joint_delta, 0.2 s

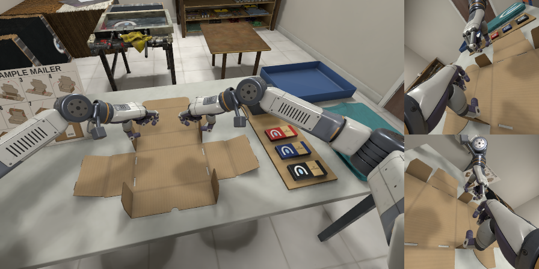R joints 60 44 -62 96 93 -48 -34, 587 -87 103, 16 26 -95, 32 90 30, 21, tips 16 22 106, 17 72 108, 6 44 74, -10 40 66, -21 39 60. L joints 66 38 -69 86 97 -45 -32, 619 65 90, 11 -27 -96, -39 88 -29, 29, tips 16 -17 108, 16 -78 108, 6 -44 74, -9 -40 66, -21 -39 59. Torso joints 639. Base. Head -12 46. Camera 129 -17 552, 68 -14 -72, -21 -98 0

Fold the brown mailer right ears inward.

R510551478603478470528495t500502499i500498499m500499500r499500500l501500500 L517502458559416500617506t499505505i499495506m500500500r500500500l500500499
